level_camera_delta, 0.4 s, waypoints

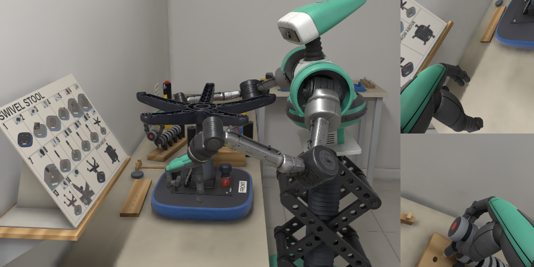R -233 643 1915, -18 97 15, -90 -22 37, 41, tips 15 22 124, 25 77 125, 7 79 126, -10 41 56, -21 41 51. L -46 516 1027, -1 100 0, 76 0 -65, 72, tips 15 -3 124, 24 -90 125, 7 -90 125, -10 -40 66, -21 -39 59. Base. Camera 777, -1 32 95, 100 2 0

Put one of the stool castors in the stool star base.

R494405483501469514485t505542483i498478495m499475491r500501499l500501500 L500500500t500500500i500500500m500500500r500500499l499500500 B500500500
